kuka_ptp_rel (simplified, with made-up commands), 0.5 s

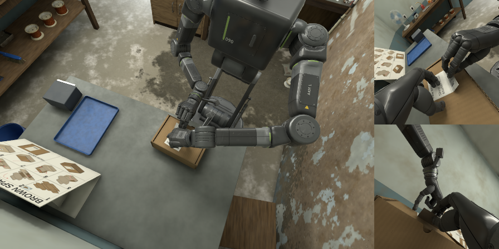R joints -1 19 -49 111 88 47 -85, 424 -42 103, 90 9 -43, 43 4 90, 0, tips 15 41 124, 24 53 125, 6 52 124, -10 43 56, -22 42 51. L joints 77 23 -87 82 93 -55 -31, 486 -11 95, 1 6 -100, -11 99 6, 42, tips 15 -18 125, 23 -74 126, 6 -76 125, -10 -40 66, -21 -39 60. Torso joints 323. Base. Camera 725 131 900, -37 -19 -91, -53 85 4

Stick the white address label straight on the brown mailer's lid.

R: SET_index({index_x 0.6, index_y -1.3, index_z -0.5})
L: PTP_REL {A1 -1.25, A2 1.19, A3 1.04, A4 0.57, A5 0.84, A6 1.53, A7 -1.57}
L: GRIP(45.1)
